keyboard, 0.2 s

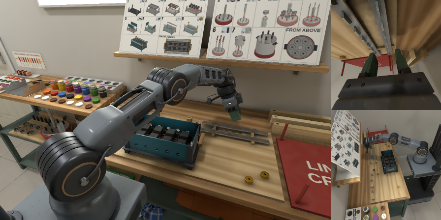R 312 456 696, 43 89 -16, 35 0 94, 44. Base. Camera 560, -1 52 85, 100 3 0

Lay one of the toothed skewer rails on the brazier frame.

> d2 f2 q1
